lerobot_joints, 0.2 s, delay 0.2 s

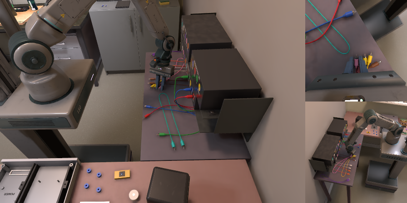R joints -34 53 -8 103 -4 37 -31, 477 182 814, -12 -24 -96, -89 45 0, 16. Torso joints 581. Base. Camera 477 -540 1427, -4 71 -70, 100 1 -4
{"j1.pos": -34.3, "j2.pos": 52.8, "j3.pos": -8.3, "j4.pos": 103.2, "j5.pos": -3.7, "j6.pos": 37.2, "j7.pos": -31.3, "grip.pos": 15, "t1.pos": 580.9, "forward.pos": 0.0, "left.pos": 0.0, "turn_left.pos": 0.0}

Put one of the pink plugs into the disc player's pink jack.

{"j1.pos": -34.5, "j2.pos": 53.2, "j3.pos": -8.0, "j4.pos": 102.1, "j5.pos": -3.4, "j6.pos": 37.4, "j7.pos": -31.0, "grip.pos": 15, "t1.pos": 580.8, "forward.pos": 0.2, "left.pos": 0.0, "turn_left.pos": 0.0}
